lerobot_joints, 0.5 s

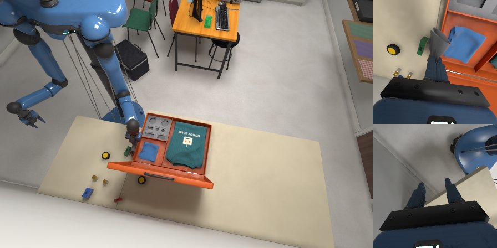R joints 17 0 111 0 -112 -77, 413 -318 139, 0 0 -100, -87 50 0, 50. L joints 34 4 110 12 -108 -29, 424 394 157, 18 -11 -98, 1 99 -11, 4. Torso joints 779. Base. Camera 794 766 1377, -43 -3 -90, -18 98 5
{"right_j1.pos": 16.9, "right_j2.pos": 0.4, "right_j3.pos": 111.2, "right_j4.pos": -0.3, "right_j5.pos": -111.6, "right_j6.pos": -77.1, "right_grip.pos": 53, "left_j1.pos": 33.7, "left_j2.pos": 3.8, "left_j3.pos": 109.6, "left_j4.pos": 11.7, "left_j5.pos": -108.2, "left_j6.pos": -29.3, "left_grip.pos": 4, "t1.pos": 778.5, "forward.pos": 0.0, "left.pos": 0.0, "turn_left.pos": 0.0}

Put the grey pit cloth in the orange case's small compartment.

{"right_j1.pos": 16.9, "right_j2.pos": 0.4, "right_j3.pos": 111.2, "right_j4.pos": -0.3, "right_j5.pos": -111.6, "right_j6.pos": -77.1, "right_grip.pos": 53, "left_j1.pos": 37.8, "left_j2.pos": 8.2, "left_j3.pos": 100.1, "left_j4.pos": 12.3, "left_j5.pos": -107.9, "left_j6.pos": -33.7, "left_grip.pos": 1, "t1.pos": 778.6, "forward.pos": 0.1, "left.pos": -0.2, "turn_left.pos": 0.0}
